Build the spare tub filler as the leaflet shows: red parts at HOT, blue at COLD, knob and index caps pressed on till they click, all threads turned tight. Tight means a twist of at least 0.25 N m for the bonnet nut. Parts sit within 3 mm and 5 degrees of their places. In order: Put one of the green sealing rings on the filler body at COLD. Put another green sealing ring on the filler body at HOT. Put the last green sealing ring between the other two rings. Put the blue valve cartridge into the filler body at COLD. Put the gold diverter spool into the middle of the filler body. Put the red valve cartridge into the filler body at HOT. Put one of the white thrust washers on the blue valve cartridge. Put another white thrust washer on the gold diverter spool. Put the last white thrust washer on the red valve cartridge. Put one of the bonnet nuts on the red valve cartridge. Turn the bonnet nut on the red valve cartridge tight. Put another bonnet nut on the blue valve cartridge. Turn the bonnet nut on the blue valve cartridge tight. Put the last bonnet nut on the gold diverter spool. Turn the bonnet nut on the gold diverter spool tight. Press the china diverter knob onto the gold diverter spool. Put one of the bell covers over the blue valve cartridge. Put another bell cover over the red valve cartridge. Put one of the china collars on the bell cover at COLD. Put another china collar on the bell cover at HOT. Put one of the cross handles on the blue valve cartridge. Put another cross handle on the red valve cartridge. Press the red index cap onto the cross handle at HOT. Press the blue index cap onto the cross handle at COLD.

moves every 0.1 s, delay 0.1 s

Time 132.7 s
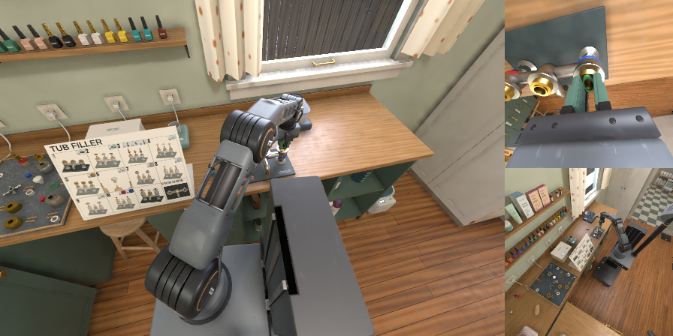C552 R537657402499600500598501522018e501577331 E405552

hold
hold
hold
hold
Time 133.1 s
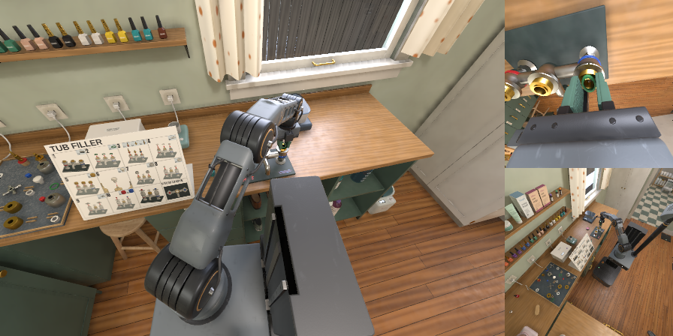C552 R537657402499600499598501522028e501577332 E405552

hold
hold
hold
hold
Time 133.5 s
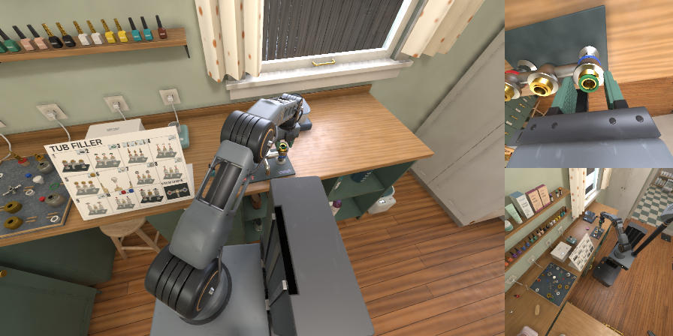C552 R537657402499600499598501522046e501577332 E405552

hold
R495494497
R488488493500500500503
R473484485500501500500
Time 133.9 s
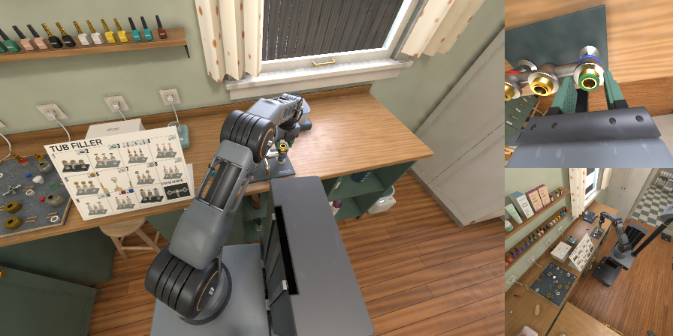C552 R536657401499600499598501522046e500576331 E405552

R459484478
R450484473499502500500
R446484471499503500500
R445484470499503500500
